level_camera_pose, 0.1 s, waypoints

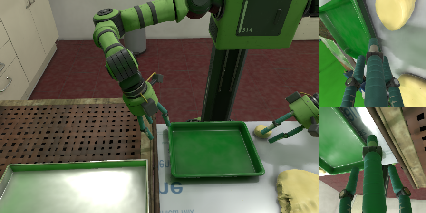R -10 524 497, 34 94 1, -94 35 -3, 61. L 331 548 490, -70 71 -5, 69 70 17, 30. Camera 611, 0 67 75, 100 0 0
R497631374534594501406535497061 L583637373430571495569570517030

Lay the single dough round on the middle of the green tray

R492628376534594501406534497062 L584635375443582495579556524030
